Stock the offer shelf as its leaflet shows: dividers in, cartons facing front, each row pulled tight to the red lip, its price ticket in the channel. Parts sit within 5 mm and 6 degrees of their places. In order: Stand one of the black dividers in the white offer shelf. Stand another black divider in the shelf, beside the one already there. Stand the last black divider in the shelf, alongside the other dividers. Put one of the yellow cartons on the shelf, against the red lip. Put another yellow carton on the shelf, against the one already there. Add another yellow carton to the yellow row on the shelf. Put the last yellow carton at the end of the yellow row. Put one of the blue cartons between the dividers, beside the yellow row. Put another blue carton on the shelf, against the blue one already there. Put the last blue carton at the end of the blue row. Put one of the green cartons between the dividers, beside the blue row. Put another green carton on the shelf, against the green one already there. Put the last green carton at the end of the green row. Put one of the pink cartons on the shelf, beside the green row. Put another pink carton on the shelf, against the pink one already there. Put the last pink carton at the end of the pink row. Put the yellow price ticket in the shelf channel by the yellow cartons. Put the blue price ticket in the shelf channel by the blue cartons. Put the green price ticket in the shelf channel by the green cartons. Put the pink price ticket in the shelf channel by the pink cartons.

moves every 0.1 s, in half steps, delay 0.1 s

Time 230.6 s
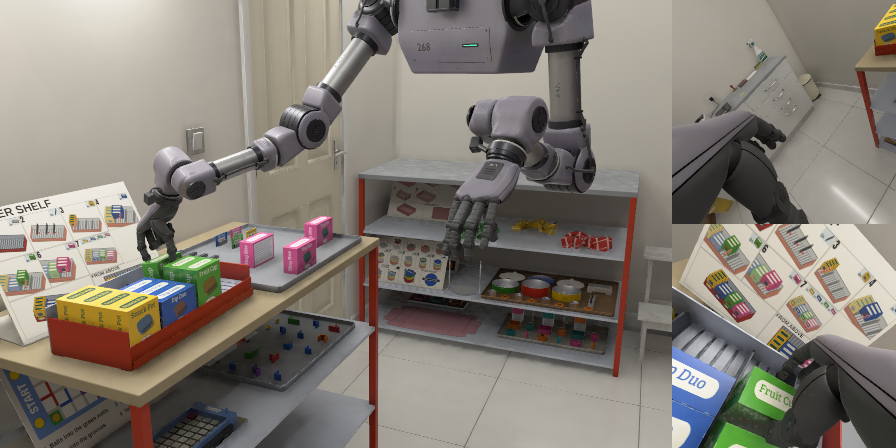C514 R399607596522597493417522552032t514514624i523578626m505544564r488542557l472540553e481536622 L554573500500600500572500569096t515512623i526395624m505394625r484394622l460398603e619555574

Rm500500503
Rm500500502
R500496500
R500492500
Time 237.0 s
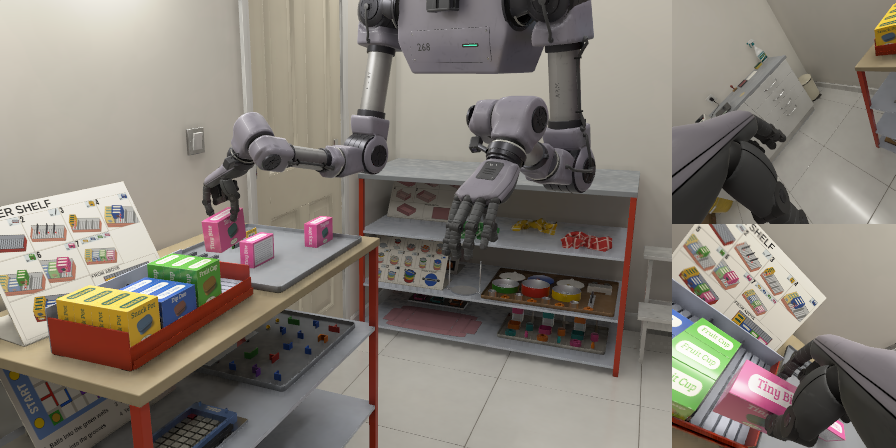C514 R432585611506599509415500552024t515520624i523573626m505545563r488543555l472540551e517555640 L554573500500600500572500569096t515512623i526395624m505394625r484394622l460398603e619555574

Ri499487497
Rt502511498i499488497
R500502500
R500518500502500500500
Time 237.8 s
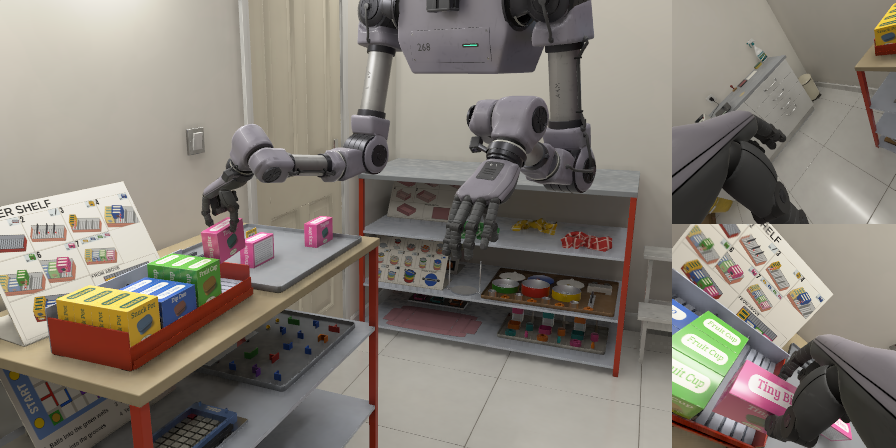C514 R432593610506599510415500553024t515520624i523572626m505545563r488543555l472540551e517555638 L554573500500600500572500569096t515512623i526395624m505394625r484394622l460398603e619555574

R502548498t503516497
R499534496t503514497
R496524493498500500500i499486497
R500530500493500504500
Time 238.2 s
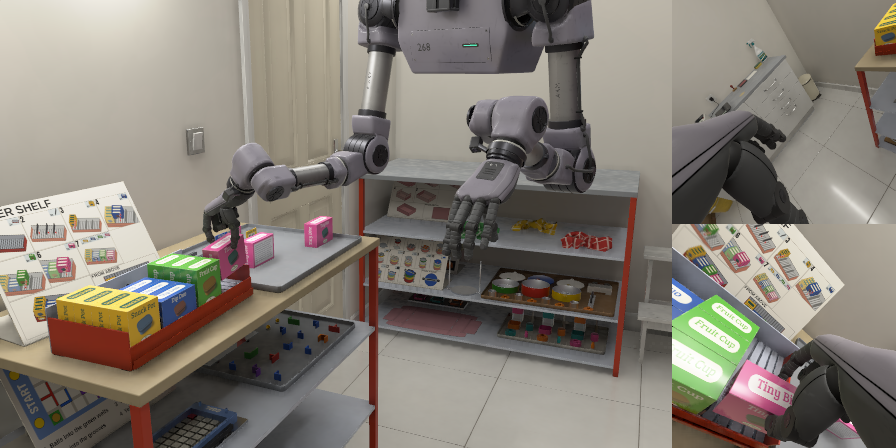C514 R432603609506599510415500553024t515519624i523572625m505545563r488543555l472540551e517555638 L554573500500600500572500569096t515512623i526395624m505394625r484394622l460398603e619555574

R504542509487500507500t502517497i499485497
R511546514487500507500i499484496
R512538508489500504500t502512498i499488497
R508522500t501504499i500496499
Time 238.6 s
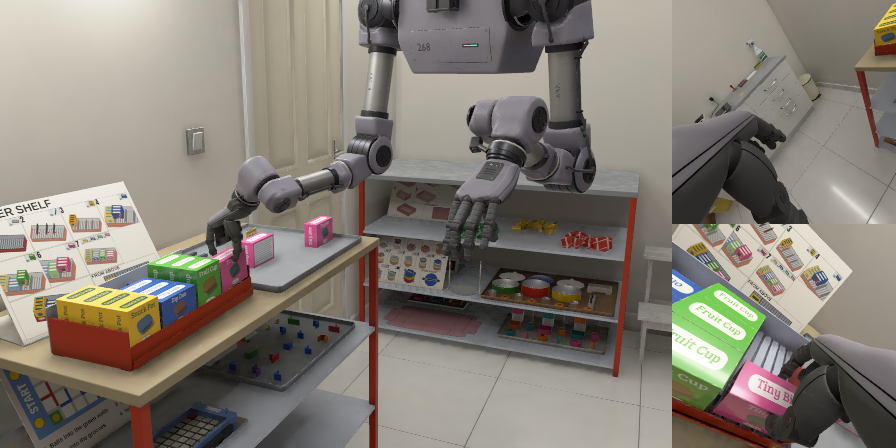C514 R434612610503600502415501553024t515520624i523573626m505545563r488543555l472540551e521556643 L554573500500600500572500569096t515512623i526395624m505394625r484394622l460398603e619555574

Rt501499500i500501500
hold
Rt500499500i500501500
Rt500499500
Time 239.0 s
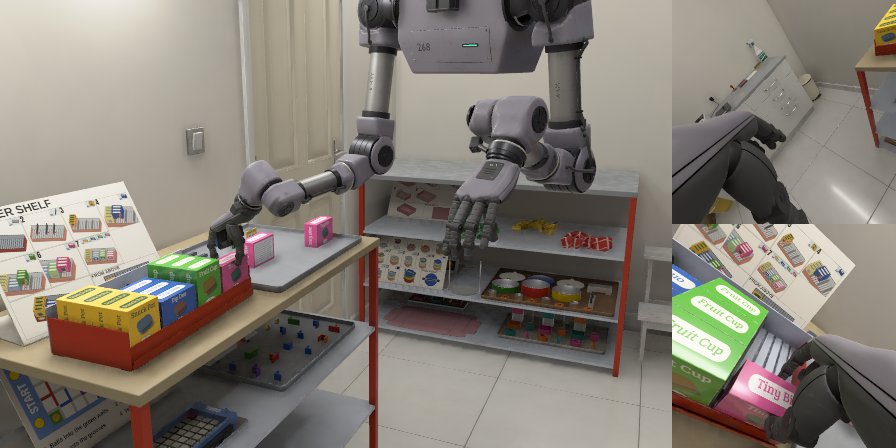C514 R434613610502600501415502553028t515517624i523575626m505545563r488543555l472540551e521556643 L554573500500600500572500569096t515512623i526395624m505394625r484394622l460398603e619555574

Rt500497500i500503500
Rt500496500i500504500
Rt500498500i500503500
R500494500m500499505r500498505l500499504
R500490500m500499506r500499505l501498505
R500484500m500500506r500499505l501498506
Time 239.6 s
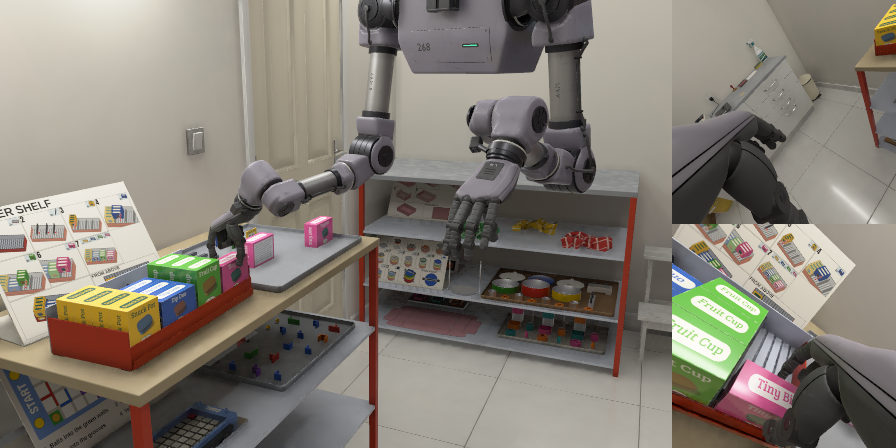C514 R434612610502600501415502553031t515515624i523578626m505544565r488541558l472539553e521556643 L554573500500600500572500569096t515512623i526395624m505394625r484394622l460398603e619555574

R500480502t500498500i500502500m500500506r500499506l500499504
R501470506500498500500t500496500i500503500m500500505l500500503
R500466518500492502500t500497500m500499504r500499504l500500502
R497476546498480502500i500502500
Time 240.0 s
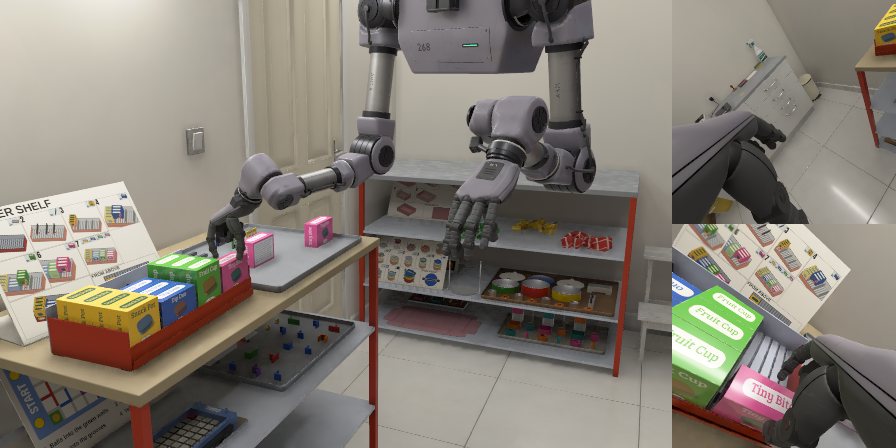C514 R434607611502600501415502552034t515512624i523580626m505544573r489540564l473538558e522556645 L554573500500600500572500569096t515512623i526395624m505394625r484394622l460398603e619555574

R497492574498468502500r500500501
R497508584500462502500
R499520576500466502500
R500530549498478500500
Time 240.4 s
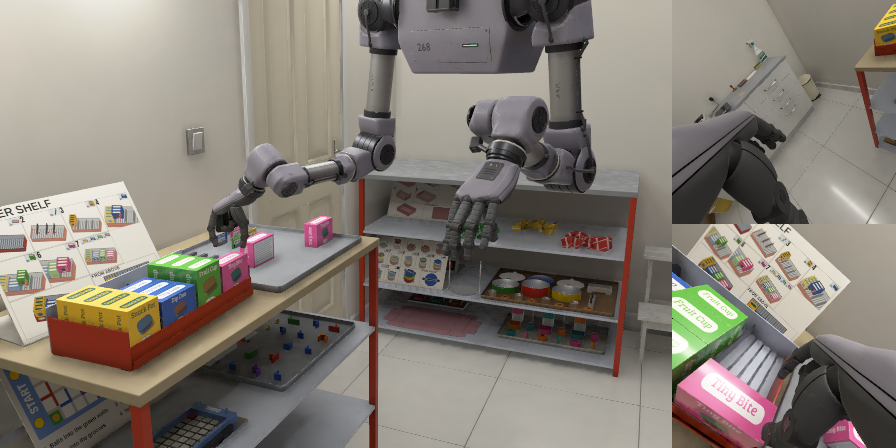C514 R433605624501600501406500534036t515512624i524581626m505543574r489540566l473538559e524556662 L554573500500600500572500569096t515512623i526395624m505394625r484394622l460398603e619555574

R501530524498488500500
R499518506
hold
hold
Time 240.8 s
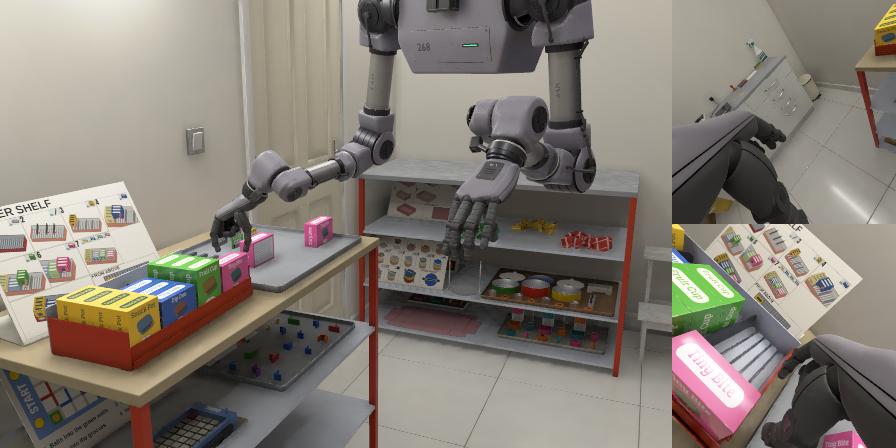C514 R433611631500600500403500523036t515511624i524581626m505543574r489540566l473538559e524553672 L554573500500600500572500569096t515512623i526395624m505394625r484394622l460398603e619555574

hold
B498500499
B493497495
B483493487
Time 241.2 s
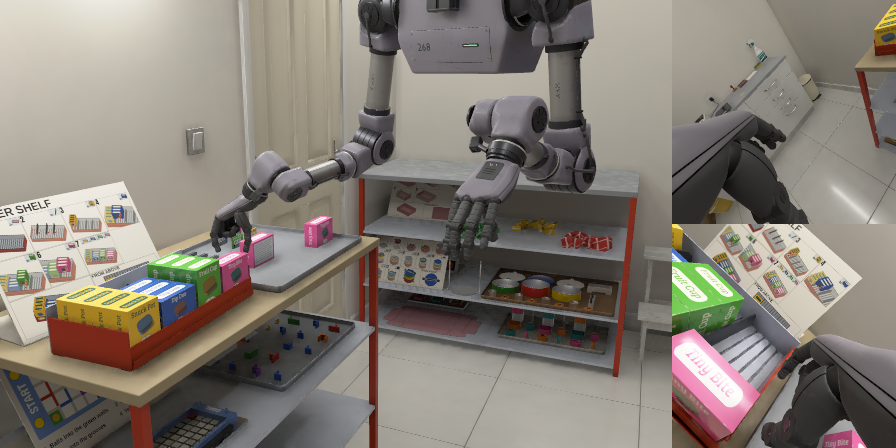C514 R434611632500600500403500524036t515511624i524581626m505543574r489540566l473538559e525553673 L554573501500600500573500569096t515512623i526395624m505394625r484394622l460398603e619555575

B471489478
B459485469
B450481463
B444479458
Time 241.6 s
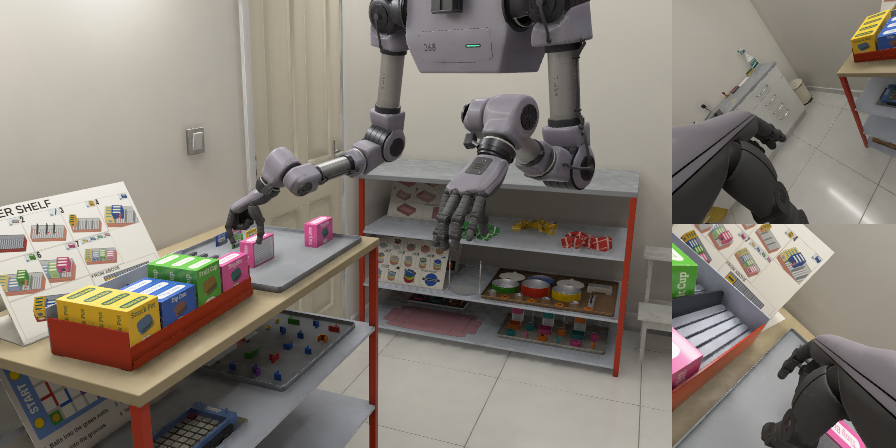C514 R443611659500600500405500532036t515511624i524581626m505543574r489540566l473538559e537553692 L552573518500600500578500562096t515512623i526395624m505394625r484394622l460398603e623555586

B440478454
B439478453
B439478454
B442479456
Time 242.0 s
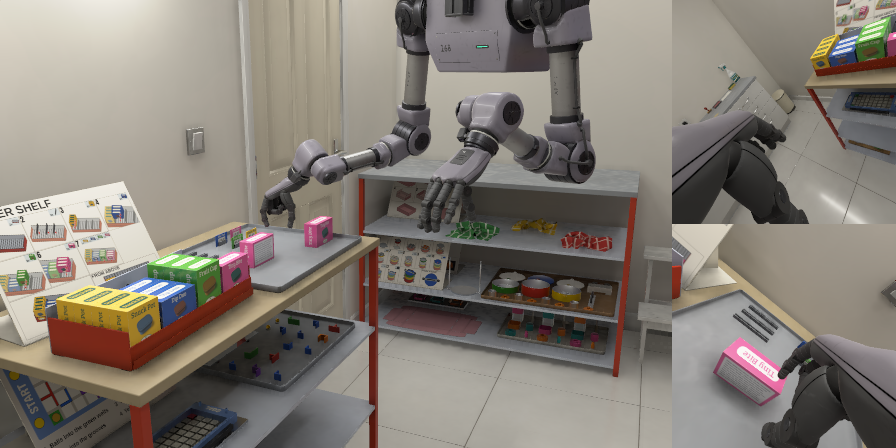C514 R463611702500600500411500545036t515511624i524581626m505543574r489540566l473538559e561553721 L552573547500600500586500551096t515512623i526395624m505394625r484394622l460398603e631555605

B448481460
B455483465
B465487474
B475491481
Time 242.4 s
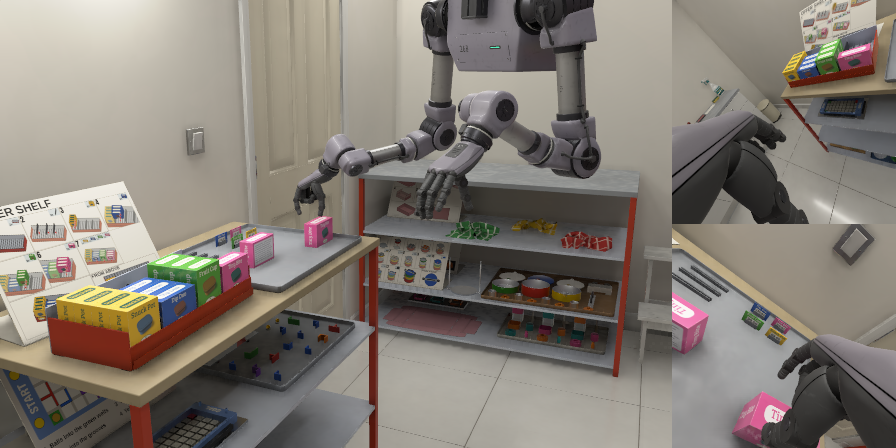C514 R481611729500600500415500553036t515511624i524581626m505543574r489540566l473538559e578553738 L554573567500600500591500542096t515512623i526395624m505394625r484394622l460398603e638555615

B488496490
hold
hold
hold
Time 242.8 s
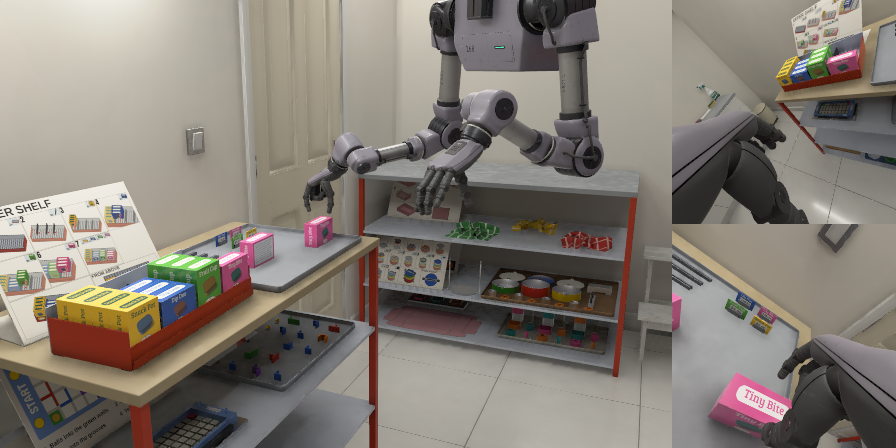C514 R486611736500600500417500555036t515511624i524581626m505543574r489540566l473538559e586553744 L555573572500600500592500540096t515512623i526395624m505394625r484394622l460398603e641555620

hold
hold
R500504500
R500518502
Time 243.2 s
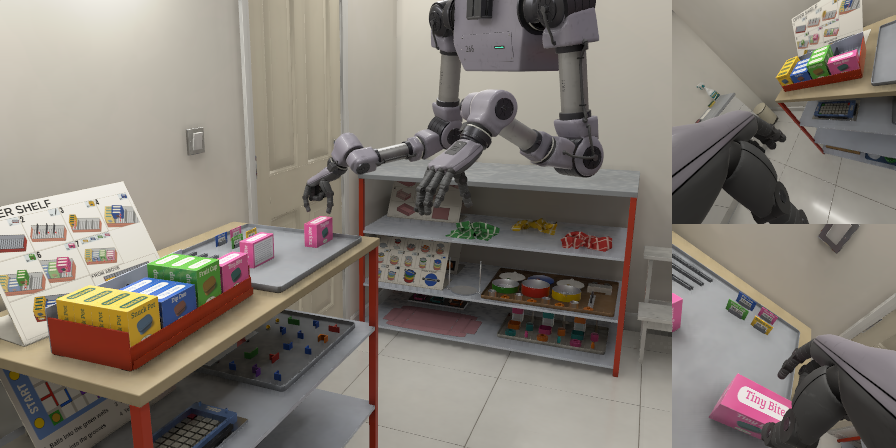C514 R486611736500600500417500555036t515511624i524581626m505543574r489540566l473538559e585553743 L555573572500600500592500540096t515512623i526395624m505394625r484394622l460398603e641555619

R500536502
R500544502
R502540500t500502500i500498500
R502526500t500505500i499495500
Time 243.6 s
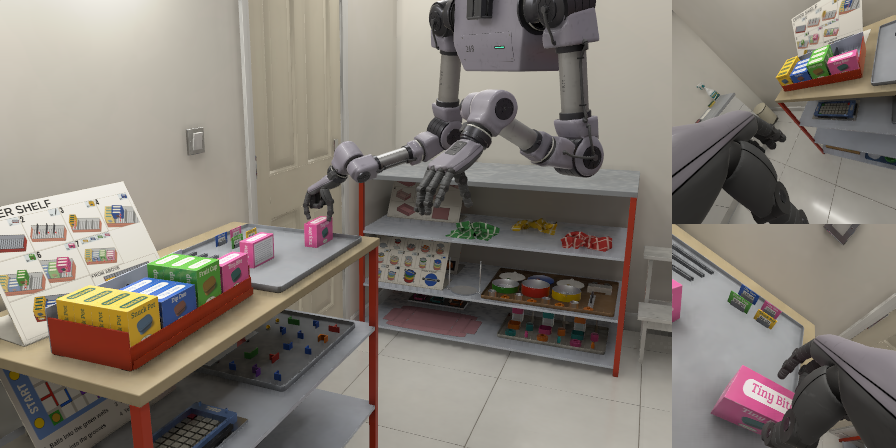C514 R486619736500600500417500555035t515512624i524581626m505543574r489540566l473538559e585554742 L555573572500600500592500540096t515512623i526395624m505394625r484394622l460398603e641555619

R500512500t500508500i499492500
R498504500t500504500i499495500
R500504500t500503500i499495500
Rt500503500i500499500
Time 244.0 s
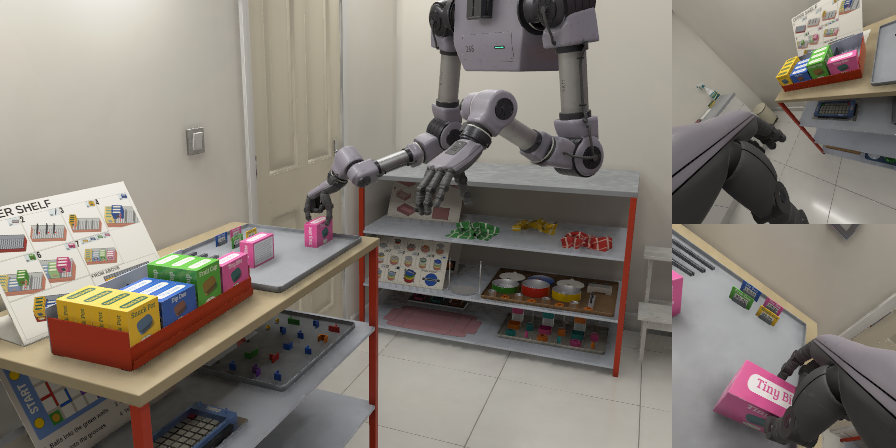C514 R486621736500600500417500555026t515518624i523575626m505543574r489540566l473538559e584554741 L555573572500600500592500540096t515512623i526395624m505394625r484394622l460398603e641555619

hold
Rt501502500i500496499
Rt501508499i499489498m500500498r500500498l500500499
Rt501514497i498483496m500500497r500500497l500500497
Rt501517497i498482496m500500497
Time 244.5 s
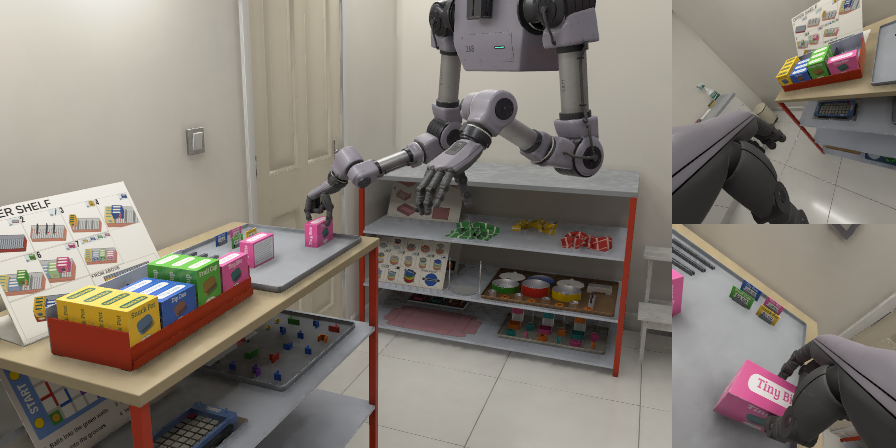C514 R486621736500600500417500555024t515519624i523573625m505543573r489540565l473538558e584554741 L555573572500600500592500540096t515512623i526395624m505394625r484394622l460398603e641555619

R498500500t502518497m500500497r500500497
Ri499483496m500500497r500500497l500500498
Rm500500497l500500498
Rt503516497i499484496m500500497r500500497l500500498
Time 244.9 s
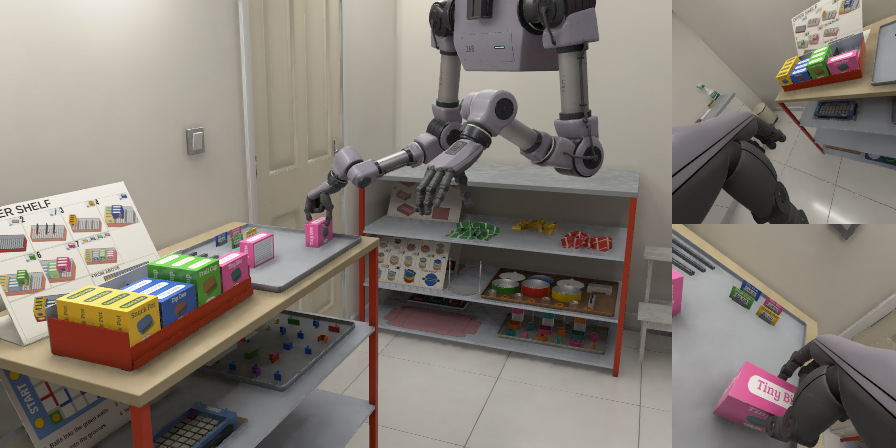C514 R486621736500600500417500555023t514520624i523572625m505543569r489540561l473538555e584554741 L555573572500600500592500540096t515512623i526395624m505394625r484394622l460398603e641555619

Rt503514497i499486496m500500497l500501498
Rt503513498i499487497m500500497r500501497l500501498
R497488496t503512498i499488498m500500497l500501498
R492466491t503513497i499487497m500501498r500501498l500501498
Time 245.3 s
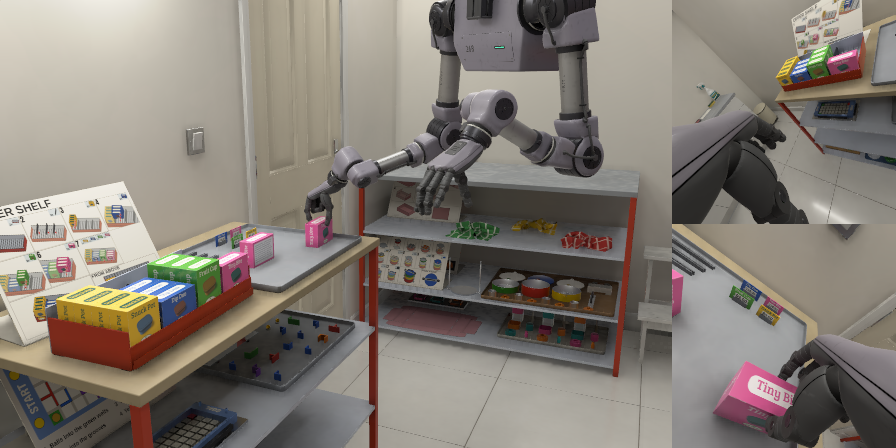C514 R486621736500600500417500555023t514519624i523572625m505543565r488541558l473539553e584554741 L555573572500600500592500540096t515512623i526395624m505394625r484394622l460398603e641555619

R479444478499502496500m500501498r500501499
R459432460500504488500t502512498i499487497m500501499r500501499l500501499
R443430440499508484500t502513498m500501499r500502499
R439432433499508484500t502515497i499486496
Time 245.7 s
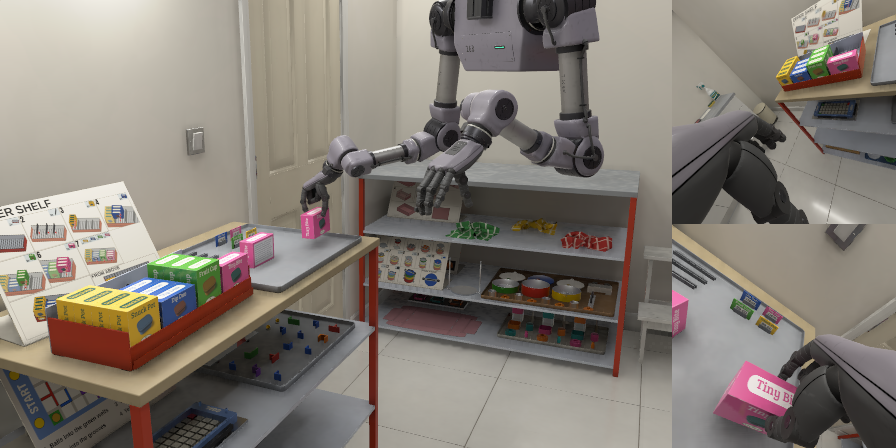C514 R482611731504600500418503557024t514519624i523572626m505544563r488542556l472540551e579555738 L555573572500600500592500540096t515512623i526395624m505394625r484394622l460398603e641555619

R439432433499508484500i499485496
R437432433499510484500
R435432432499510484500t503517497i499484496
R437434431497508484500t503518497
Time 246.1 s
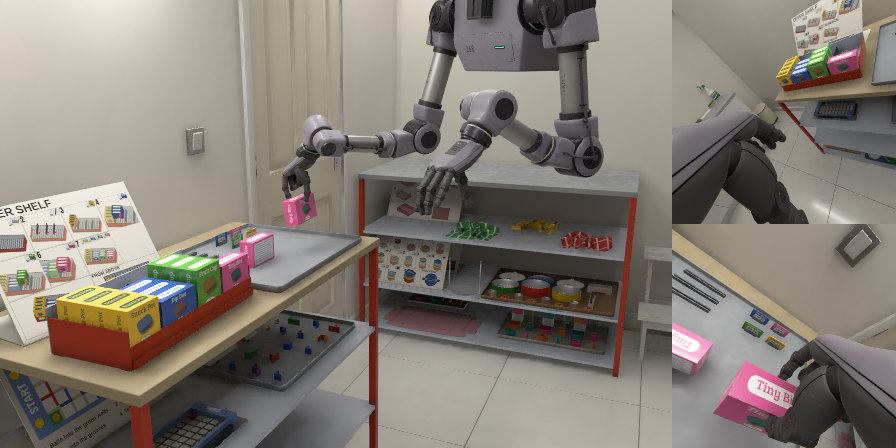C514 R467595715517599498424514563024t514519624i523571625m505545563r488543556l472540551e555552718 L555573572500600500592500540096t515512623i526395624m505394625r484394622l460398603e641555619

R447444444497508486500
R458454456498506488500
R476472472498504492500t503516497
R489486488t503515497i499485496
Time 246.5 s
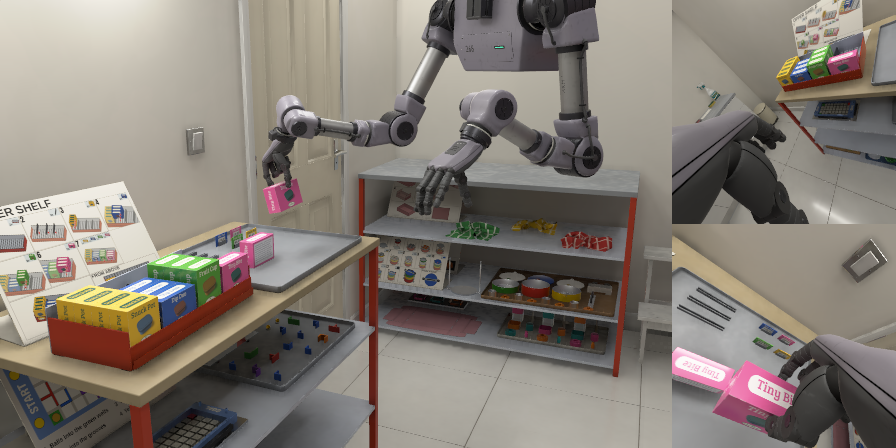C514 R458584704526597495428523566024t514520624i523572625m505545563r488543556l472540551e541545708 L555573572500600500592500540096t515512623i526395624m505394625r484394622l460398603e641555619

Rt503514498i499486497
Rt503513498i499487497
hold
Rt502512498i499488497 B503502501
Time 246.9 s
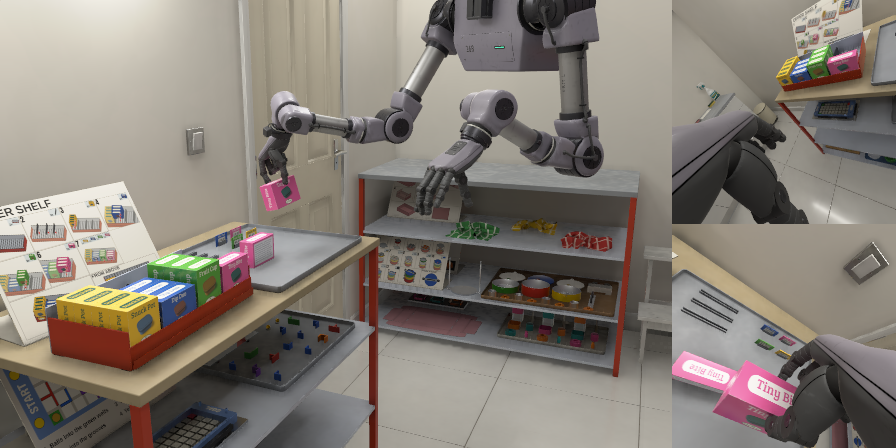C514 R457583703526596495429523567024t515519624i523572626m505545563r488543556l472540551e541545707 L555573572500600500592500540096t515512623i526395624m505394625r484394622l460398603e641555619

B511506504
B521511509
Rt502513497 B532517514
B541522517
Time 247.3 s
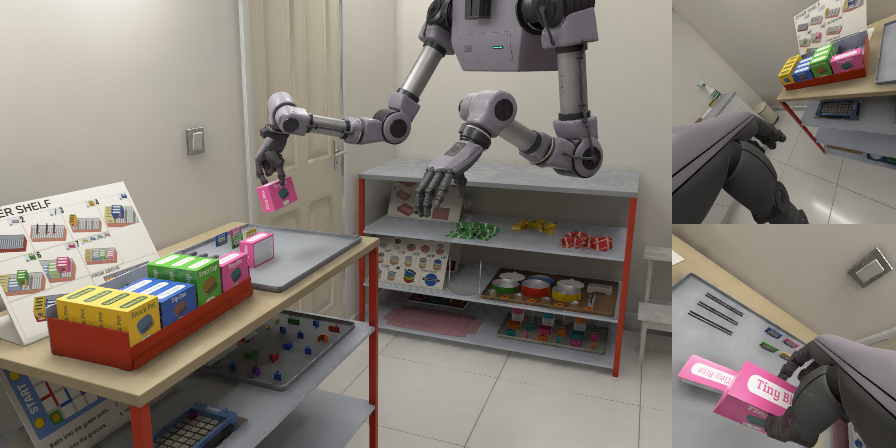C514 R454583698526596495428523566024t515519624i523572626m505545563r488543556l472540551e537545703 L553573567500600500591500541096t515512623i526395624m505394625r484394622l460398603e638555616

B550526520
Rt502516497i499484496 B555529523
Rt502517497i498483496 B557531524
B558532525
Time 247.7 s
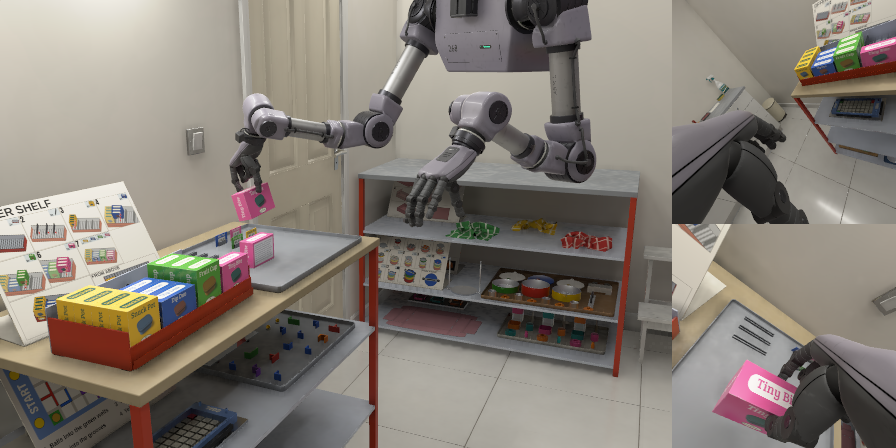C514 R439583671526596496424523561024t515519624i523572626m505545563r488543556l472540551e522545681 L545573546500600500589500546096t515512623i526395624m505394625r484394622l460398603e628555600

R500500498t503517497 B557530524
B552527522
Rt503516497i499484496 B546525519
Rt503515497i499485496 B538521516
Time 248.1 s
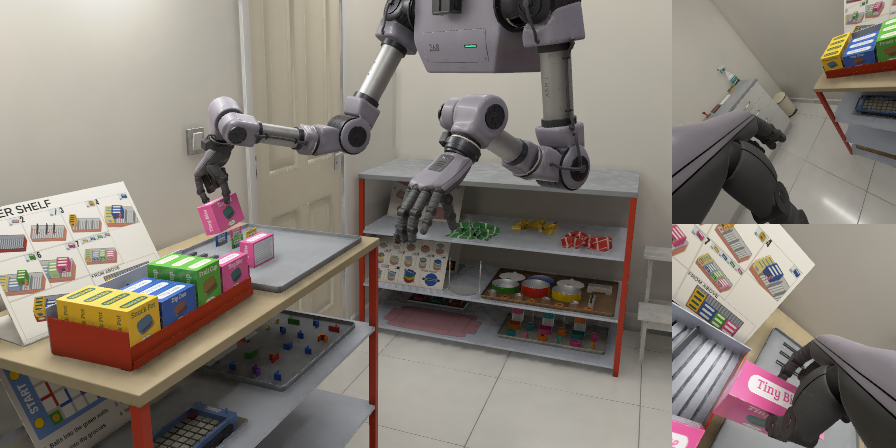C514 R421583633527596499420523555024t514520624i523572626m505545563r488543556l472540551e502545647 L537573517500600500585500553096t515512623i526395624m505394625r484394622l460398603e615555575

Rt503514498i499486497 B528515512
B518509508
Rt502513498
hold
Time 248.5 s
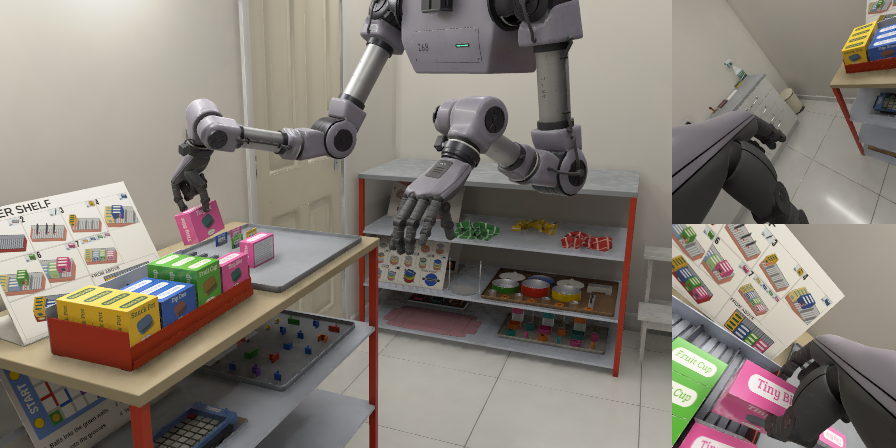C514 R415583617527596499418523553024t515519624i523572626m505545563r488543556l472540551e497545636 L535573505500600500583500556096t515512623i526395624m505394625r484394622l460398603e611555567

Rt502512498i499487497
Ri499488497
Rt502511498
Ri499489497
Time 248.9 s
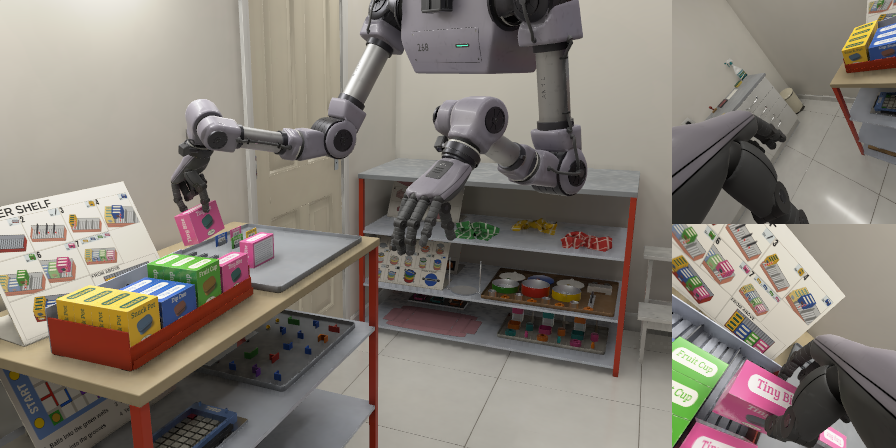C514 R415583618527596499418523553024t515519624i523572626m505545563r488543556l472540551e497545637 L535573506500600500583500556096t515512623i526395624m505394625r484394622l460398603e611555568

Ri499488497
Rt502513498i499487497
Rt502516497i499484496
Rt502518497i499483496
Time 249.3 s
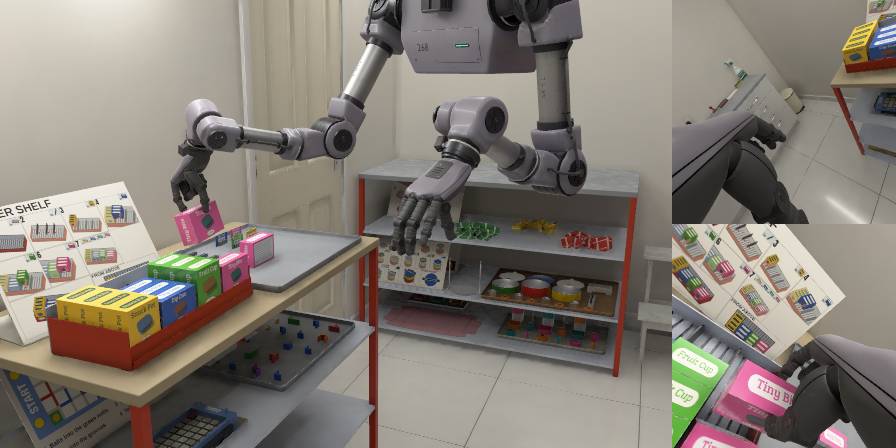C514 R415583618527596499418523553024t515519624i523572625m505545563r488543556l472540551e497545637 L535573506500600500583500556096t515512623i526395624m505394625r484394622l460398603e611555568

hold
R502510500
R504528497t503516497i499484496
R507548496502502500500t503514497i499485496
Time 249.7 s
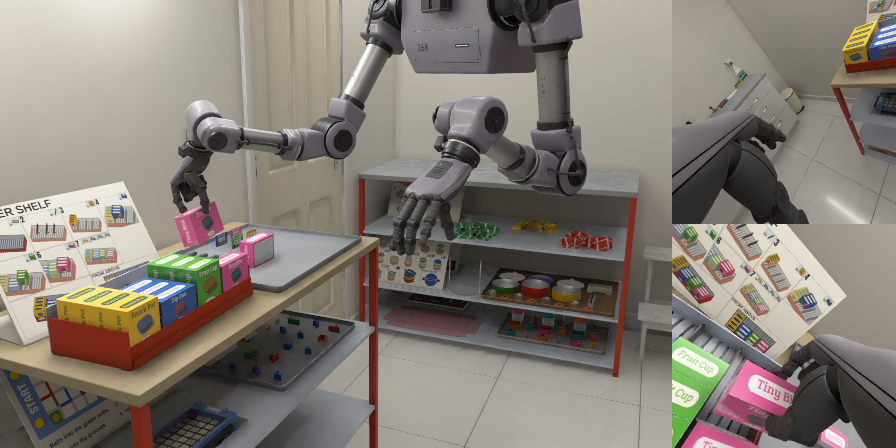C514 R416585618527596499418523553024t514520624i523572626m505545563r488543556l472540551e497545637 L535573506500600500583500556096t515512623i526395624m505394625r484394622l460398603e611555568

R509560496502502500500t503512498i499487497
R509562496502502500500t502511498
R507556494i499488498
R502542491
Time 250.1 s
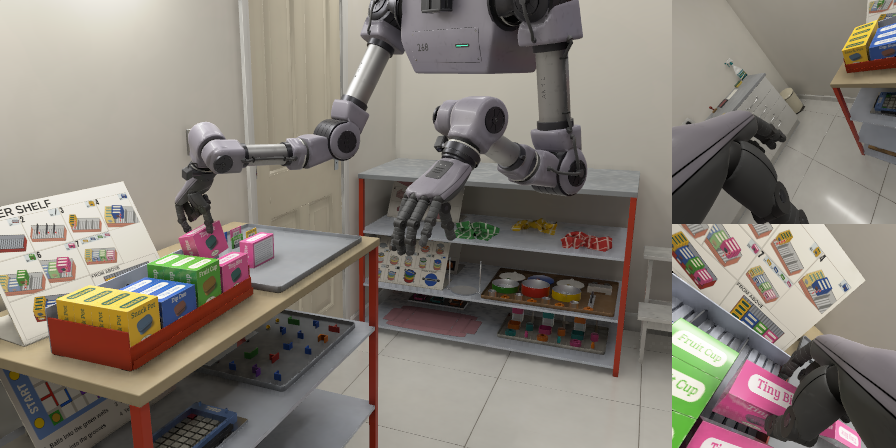C514 R417597617528596500419523554024t515519624i523572626m505545563r488543556l472540551e499546636 L535573506500600500583500556096t515512623i526395624m505394625r484394622l460398603e611555568

R500528488t502513497i499487497
R501526494494500501500t502512498
R506536507489500504500t502510498i499489497
R511544514487500507500
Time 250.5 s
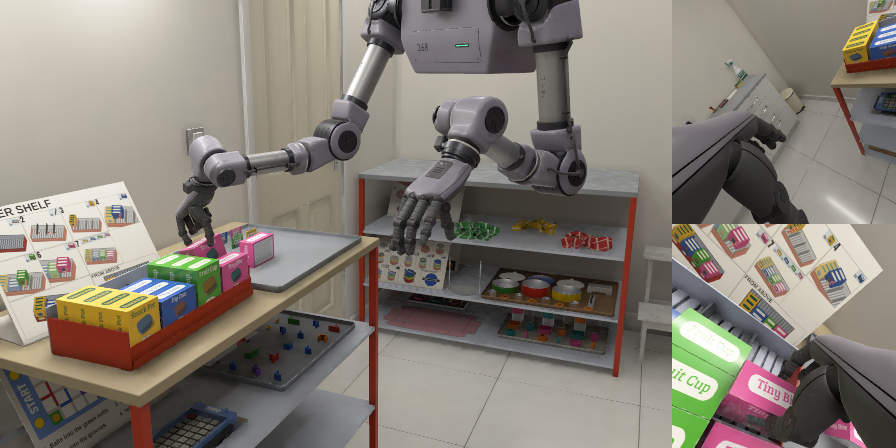C514 R418604615527596498419524554024t515519624i523572626m505545563r488543556l472540551e500545635 L535573505500600500583500556096t515512623i526395624m505394625r484394622l460398603e611555568

R514544509487500507500t502512498i499488497
R511530502t501506499i500494499
R506512501t500501500i500500501
Rt500499500i500501500
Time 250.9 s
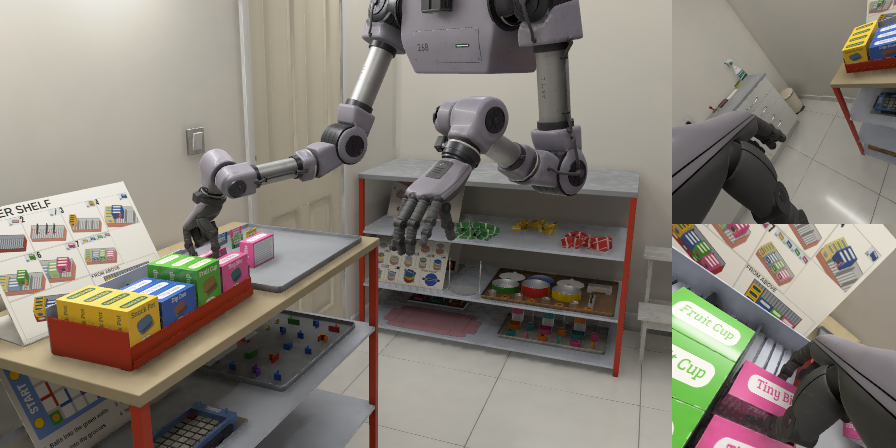C514 R420612617524597491418525552025t515518624i523572625m505545563r488543556l472540551e504549640 L535573506500600500583500556096t515512623i526395624m505394625r484394622l460398603e611555568

Ri500501500
Rt500499500
Rt500499500i500501500
Rt500496500i500504500
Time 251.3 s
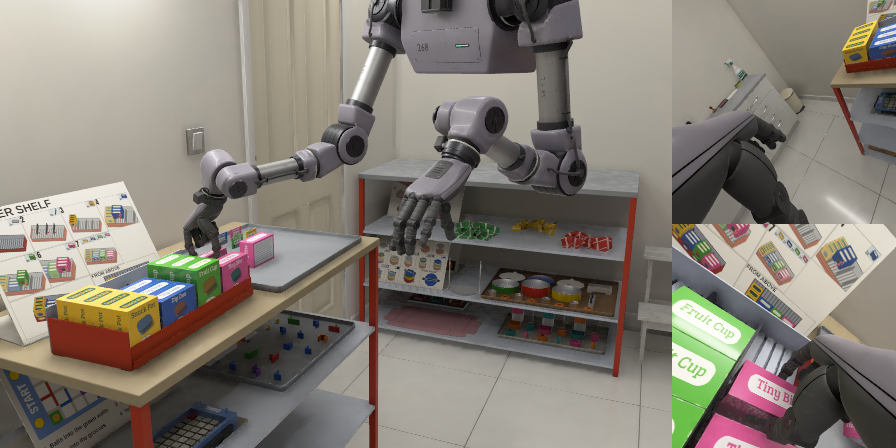C514 R420612617524597491418525552028t514517624i523574626m505545563r488543556l472540551e504549640 L535573506500600500583500556096t515512623i526395624m505394625r484394622l460398603e611555568

Rt500496500
Rt500496500
Rt500497500
R500498500
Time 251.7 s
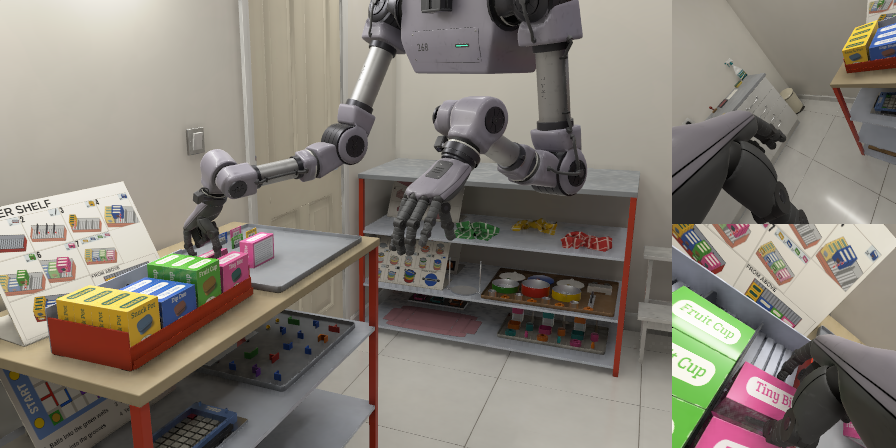C514 R420612617524597491418525552033t514513624i523578626m505545563r488543556l472540551e504549640 L535573506500600500583500556096t515512623i526395624m505394625r484394622l460398603e611555568

R500492500t501498500
R500486500
R500482500t500498500i500501500m500500501
R503482505500492500500t500497500i500504500m500499505r500498504l500499504
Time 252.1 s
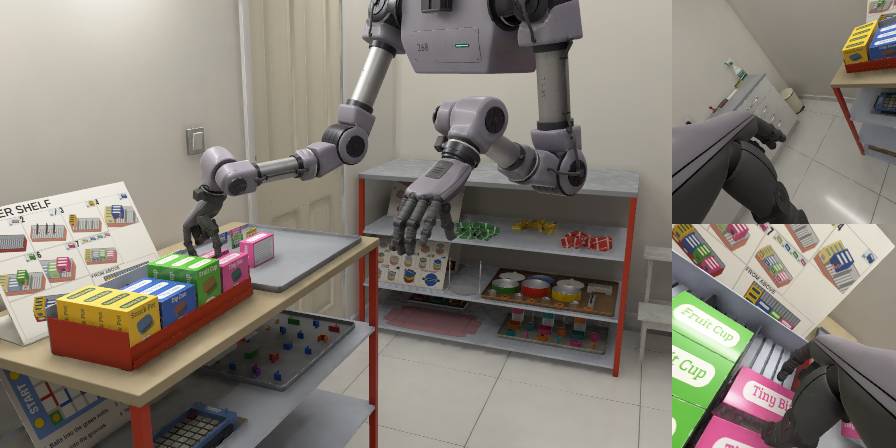C514 R420609617524597491418525552035t515512624i523578626m505545563r488543556l472540551e505549640 L535573506500600500583500556096t515512623i526395624m505394625r484394622l460398603e611555568

R505480515500478502500t500499500m500499506r500497506
R511488532501458504500m500500506r500498507l500499504
R516496548501438504500t500501500m500500506r500499506l500499504
R520500557499426504500m500499505r500499504l500499504
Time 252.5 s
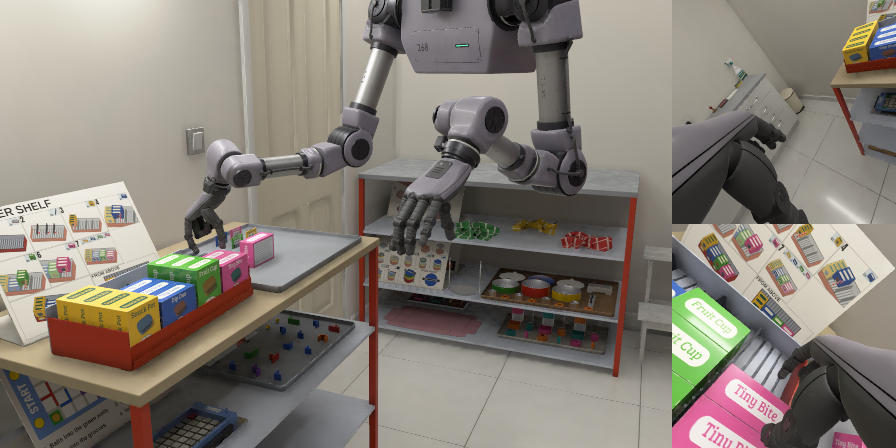C514 R422607621523597497408523532037t515510624i524582626m505544569r489541562l473539555e508551645 L535573506500600500583500556096t515512623i526395624m505394625r484394622l460398603e611555568

R520500557497424507500m500499504r500499503
R520502557497422507500l500500502
R520502559497422507500r500500501
R521502561497422505500
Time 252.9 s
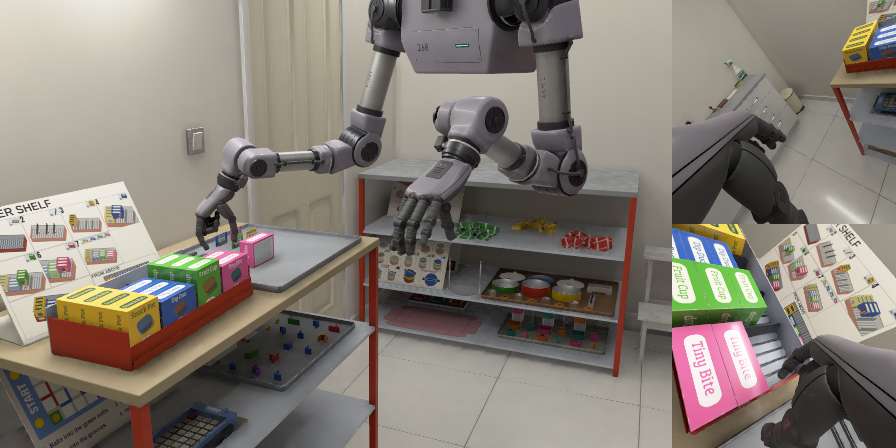C514 R426607635516598509406518471036t515511624i524582626m505543574r489540566l473538559e516553671 L535573506500600500583500556096t515512623i526395624m505394625r484394622l460398603e611555567

R521502561495420503500
R521502561493422504500
R521500563493422504500
R521502561492422502500
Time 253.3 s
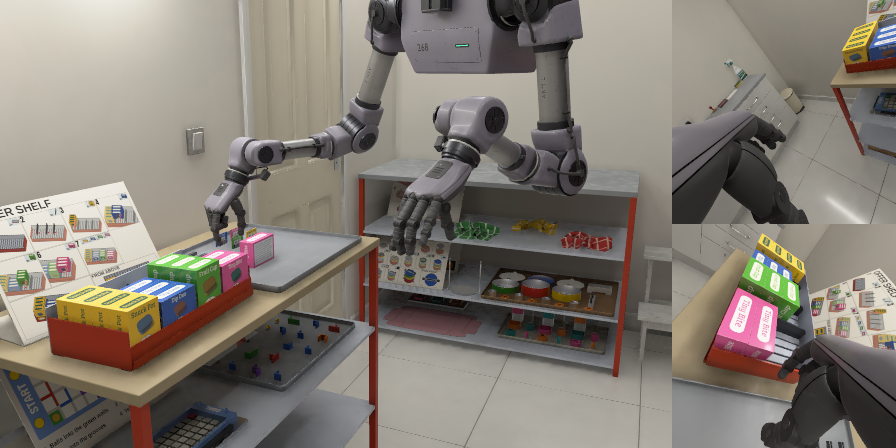C514 R430607647507599513432514428036t515511624i524582626m505543574r489540566l473538559e515547690 L535573506500600500583500556096t515512623i526395624m505394625r484394622l460398603e611555567

R519502561492422500500
R517500564492424500500
R520500565493422497500
R519502563493422497500
